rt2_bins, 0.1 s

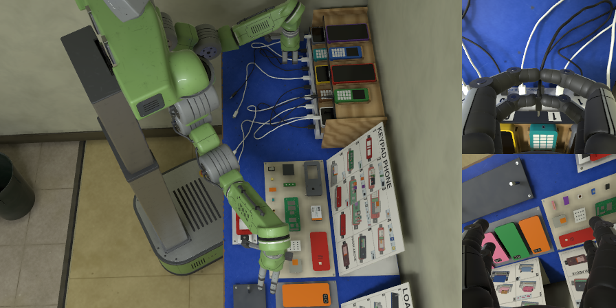R 99 -601 1006, 0 0 -100, 70 71 0, 126, tips 18 -74 147, 18 74 147, -18 74 147, -18 -74 147. L 560 80 911, 0 -1 -100, 47 88 -1, 0, tips 18 8 131, 18 -6 131, -18 -10 130, -18 10 130. Base. Camera -124 -968 2527, 17 44 -88, 88 -47 -6

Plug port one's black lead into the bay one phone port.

0 128 128 128 128 128 128 0 128 128 128 128 128 128 128 128 128 128 128 128 134 125 128 128 128 128 255 128 128 128 128 128 128 128 128 128 128 128 128 128 128 128
